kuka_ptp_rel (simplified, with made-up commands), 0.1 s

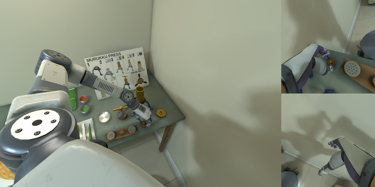R joints 10 138 49 138 -54 85 -84, 290 -200 516, 0 0 -100, 87 -50 0, 96, tips 15 -12 123, 21 106 124, 4 106 125, -13 107 122, -28 104 102. L joints 74 69 -118 107 108 -22 -56, 404 261 30, 0 0 -100, -33 94 0, 28, tips 15 -27 124, 24 -70 125, 6 -69 125, -9 -40 65, -21 -39 59. Torso joints 774. Base. Head 39 47. Camera 112 50 684, 53 42 -74, 62 -78 0

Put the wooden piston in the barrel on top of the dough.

L: PTP_REL {A1 -0.13, A2 -0.04, A3 0.06, A4 -0.10, A5 0.12, A6 0.03, A7 -0.16}
L: SET_thumb({thumb_x 0.0, thumb_y 0.9, thumb_z -0.6})
L: SET_index({index_x 0.0, index_y 1.5, index_z -0.5})
L: SET_ring({ring_x -1.0, ring_y 0.2, ring_z -0.1})
